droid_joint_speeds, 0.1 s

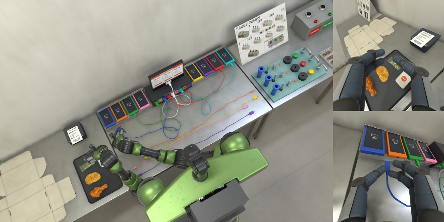R joints -52 39 72 -17 -62 112, 644 259 854, 84 -23 -49, -3 -92 39, 8, tips 0 -14 146, 12 17 146, -12 6 142. L joints 24 19 139 11 -104 94, 521 475 1003, 43 74 -52, 74 -62 -28, 17, tips 0 17 145, 12 -16 146, -12 -16 147. Torso joints 434. Base. Camera -215 158 2608, 42 -13 -90, -47 -88 -10

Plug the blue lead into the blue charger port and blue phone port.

[-0.05, 0.26, -0.55, -0.09, 0.27, 0.16, 1.00, 0.000, 0.000, 0.000, 0.000, 0.000, 0.000, 0.000, 0.000, 0.000, -0.01, 0.00, 0.01, -0.01, -0.01, 0.00, 0.87, 0.000, 0.000, 0.000, 0.000, 0.000, 0.000, 0.000, 0.000, 0.000, 0.000, 0.000, 0.000, 0.00]
